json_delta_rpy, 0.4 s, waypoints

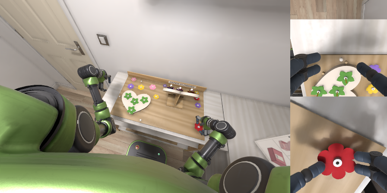R 390 -329 35, 0 0 -100, -86 -51 0, 45, tips 0 -30 129, 12 33 133, -12 33 132. L 475 448 171, 0 0 -100, 100 -9 0, 61, tips 0 40 139, 12 -39 140, -12 -39 140. Base. Camera 98 19 811, 49 14 -86, 28 -96 0

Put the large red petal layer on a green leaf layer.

{"right": {"position": {"x": 21.2, "y": 150.3, "z": 22.3}, "rotation": {"roll": 0.8, "pitch": 1.1, "yaw": 14.2}, "grip": 0.34, "thumb": {"thumb_x": 0.0, "thumb_y": 1.0, "thumb_z": -0.4}, "index": {"index_x": 0.0, "index_y": -1.0, "index_z": -0.2}, "middle": {"middle_x": 0.0, "middle_y": -1.7, "middle_z": -0.5}}, "left": {"position": {"x": 0.0, "y": 0.1, "z": -0.1}, "thumb": {"thumb_x": 0.0, "thumb_y": -0.1, "thumb_z": 0.0}, "index": {"index_x": 0.0, "index_y": -0.1, "index_z": -0.1}, "middle": {"middle_x": 0.0, "middle_y": -0.1, "middle_z": -0.1}}, "base": {"forward": 0.1, "left": 0.1, "turn_left": 0.0}}
